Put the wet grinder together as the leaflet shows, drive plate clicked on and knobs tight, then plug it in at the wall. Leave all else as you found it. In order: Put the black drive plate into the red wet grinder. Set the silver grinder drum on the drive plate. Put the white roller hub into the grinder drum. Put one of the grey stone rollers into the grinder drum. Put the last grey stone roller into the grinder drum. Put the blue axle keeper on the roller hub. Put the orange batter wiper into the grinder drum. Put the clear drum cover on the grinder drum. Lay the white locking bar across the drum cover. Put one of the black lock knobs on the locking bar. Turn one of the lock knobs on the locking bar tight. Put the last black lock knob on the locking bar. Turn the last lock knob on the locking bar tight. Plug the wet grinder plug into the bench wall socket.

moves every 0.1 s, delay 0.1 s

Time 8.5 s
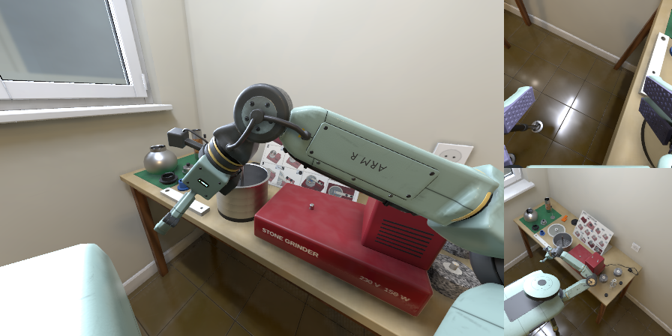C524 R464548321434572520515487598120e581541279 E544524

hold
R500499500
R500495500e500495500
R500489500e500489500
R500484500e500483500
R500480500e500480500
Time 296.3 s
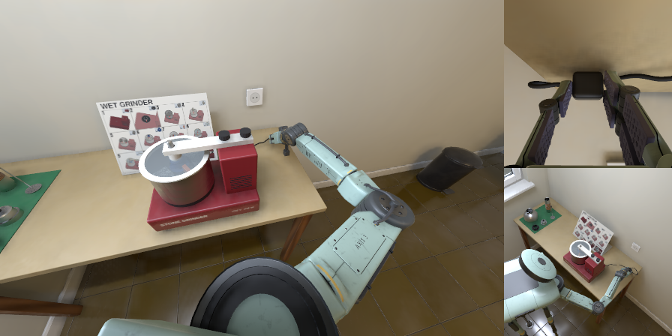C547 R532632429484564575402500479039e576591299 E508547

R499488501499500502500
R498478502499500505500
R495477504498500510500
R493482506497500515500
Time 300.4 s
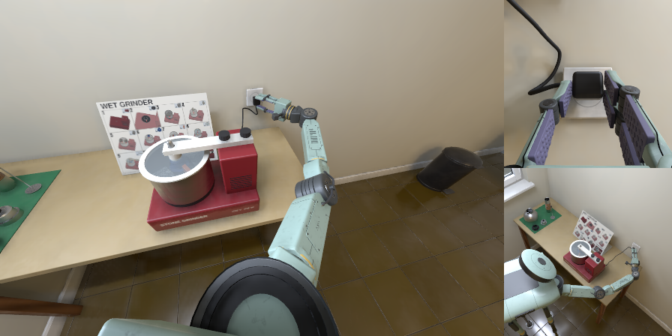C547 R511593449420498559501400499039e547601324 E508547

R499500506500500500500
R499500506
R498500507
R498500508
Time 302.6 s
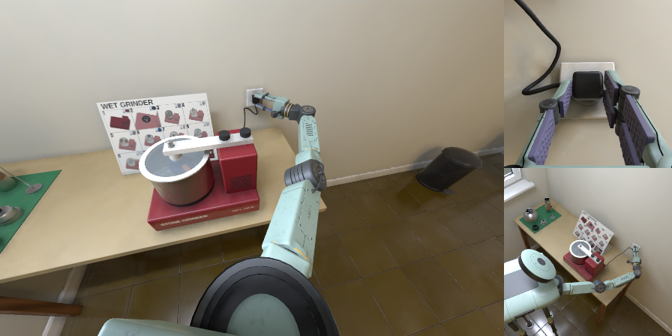C547 R510593454419499558501400500039e538593331 E508547

hold
R498500508
R499500504500502500500
R500500501
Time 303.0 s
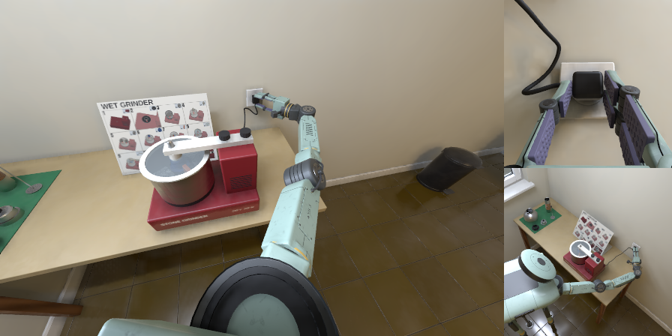C547 R510593454419499559501400500039e539594330 E508547

R500500498500501500500
hold
hold
R500500498501499500517
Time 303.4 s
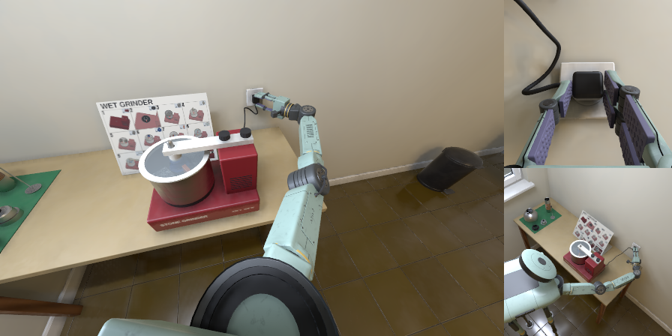C547 R510593453420499560501400500039e541596328 E508547

hold
hold
hold
hold
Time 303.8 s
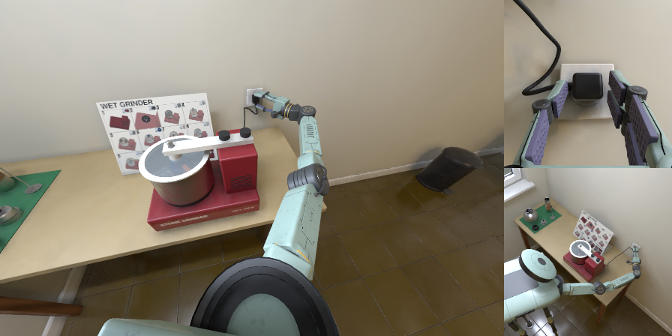C547 R510593453419498559501400499056e541596328 E508547

hold
R502500499
R511500493
R521500485500500500534
R526496477
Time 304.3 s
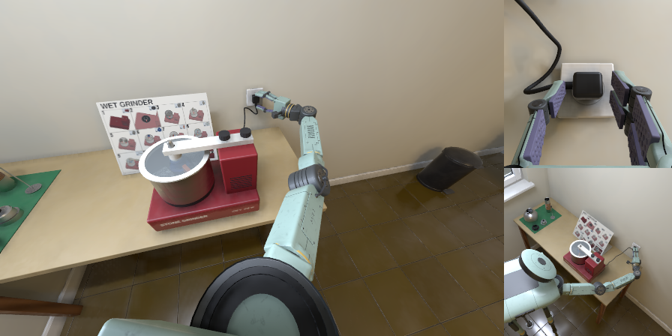C547 R512593452419499559501400499056e543597327 E508547

R525490470
R524484465e536514468
R523481463
R519483468
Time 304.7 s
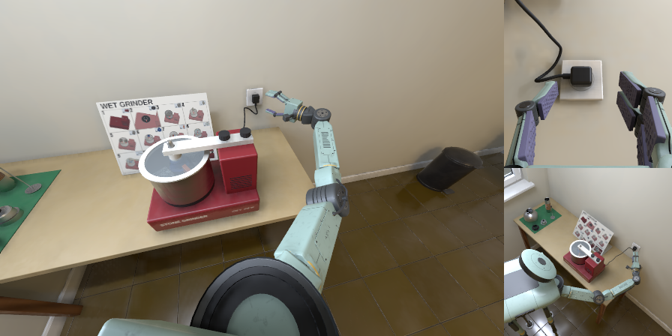C547 R524588437420499560501400499082e560606312 E508547

R514486476
R507492487
hold
hold
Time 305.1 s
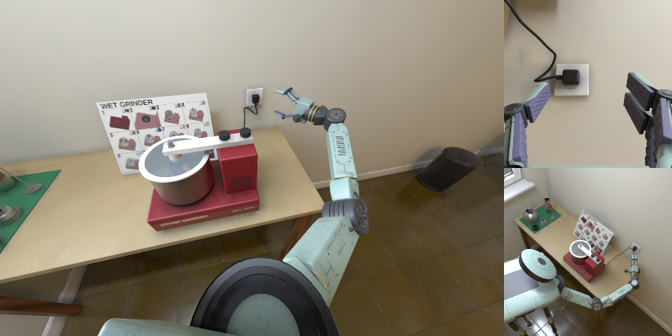C547 R529583429419499559501400499090e564607306 E508547

R500500500
hold
hold
hold
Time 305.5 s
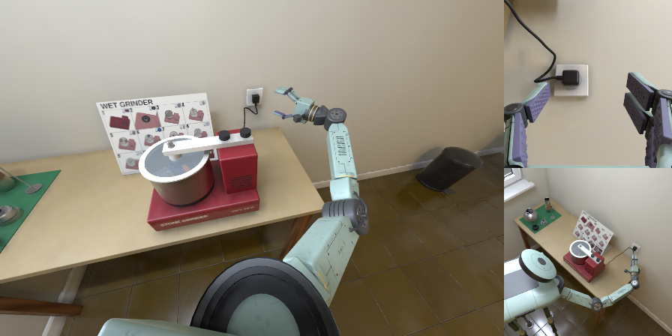C547 R529583429419498559501400499090e564607307 E508547

hold
hold
hold
hold
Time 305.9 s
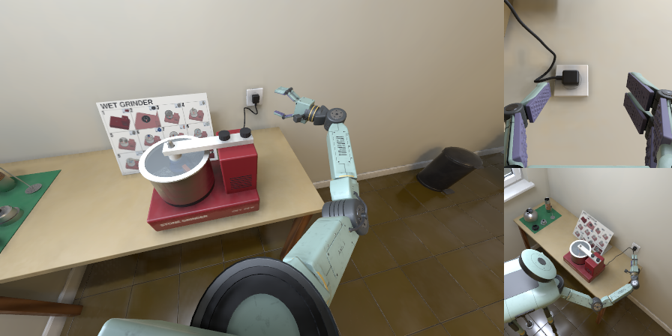C547 R529583429419498559501400499090e564607307 E508547

hold
hold
hold
hold
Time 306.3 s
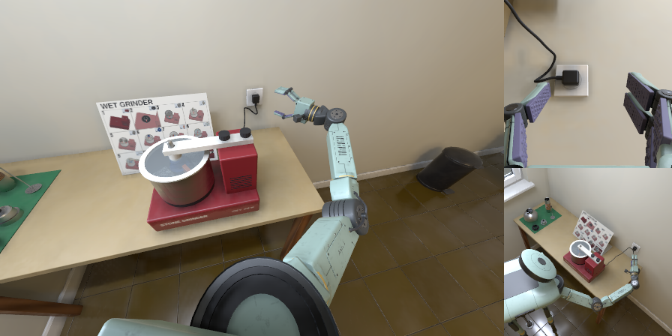C547 R529583429419498559501400499090e564607307 E508547

done
